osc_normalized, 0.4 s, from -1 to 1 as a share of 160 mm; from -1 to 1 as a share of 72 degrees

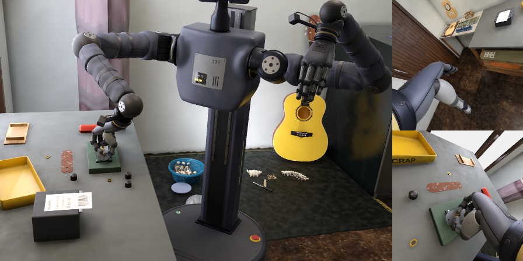R 503 -177 38, 1 0 -100, -16 -99 0, 2, tips 18 34 106, 19 57 108, 7 45 63, -10 43 56, -22 41 51. L 374 410 346, 0 0 -100, -100 0 0, 96, tips 15 12 123, 21 -106 124, 4 -106 125, -13 -107 122, -28 -104 102. Camera 1607 669 740, -83 -39 -40, -45 89 6

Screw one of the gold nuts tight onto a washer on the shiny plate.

[0.007, -0.005, -0.006, -0.003, 0.002, 0.280, 0.93, -0.001, -0.052, 0.016, -0.006, 0.053, 0.022, 0.000, 0.000, 0.000, 0.000, 0.000, 0.000, 0.000, 0.000, 0.000, 0.000, 0.000, 0.000, 0.000, 0.000, 0.000, -1.00, 0.000, 0.000, 0.000, 0.000, 0.000, 0.000, 0.000, 0.000, 0.000, 0.000, 0.000, 0.000, 0.000, 0.000, 0.000]
